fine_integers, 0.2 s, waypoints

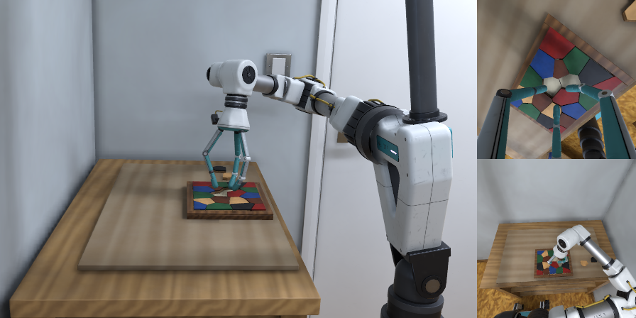R 416 -291 58, 9 20 -98, -99 -7 -10, 46, tips 0 -29 200, 25 15 200, -26 15 199. Base. Camera 550 1040 476, -12 -96 -25, -99 11 4
41637,-29073,5781,-21572,19906,1013,4615,0,-2950,19968,2526,1476,19980,-2561,1497,19928,0,0,0

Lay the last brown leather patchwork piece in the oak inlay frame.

41615,-29105,4750,-21731,19688,1014,4642,0,-2985,19963,2540,1473,19974,-2539,1495,19929,-10,1,-1
